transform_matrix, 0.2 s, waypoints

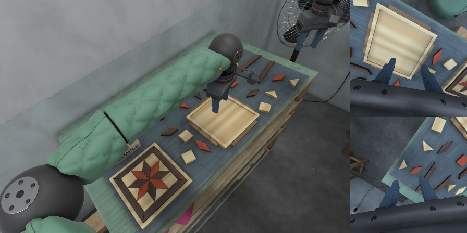R 522 -683 217, -1 0 -100, 67 74 0, 45. L 623 -310 157, 0 0 -100, -16 99 0, 58. Camera 381 62 668, 50 -35 -79, -70 -70 -13
right matrix: -0.745 0.667 -0.006 0.522 0.667 0.745 -0.001 -0.683 0.004 -0.004 -1.000 0.217; gripper: 0.045
left matrix: -0.988 -0.156 -0.002 0.623 -0.156 0.988 0.004 -0.310 0.001 0.004 -1.000 0.157; gripper: 0.058

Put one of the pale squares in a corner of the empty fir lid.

right matrix: -0.645 0.764 -0.001 0.520 0.764 0.645 -0.005 -0.694 -0.003 -0.004 -1.000 0.193
left matrix: -0.982 -0.191 0.004 0.603 -0.191 0.982 0.000 -0.350 -0.004 -0.001 -1.000 0.135
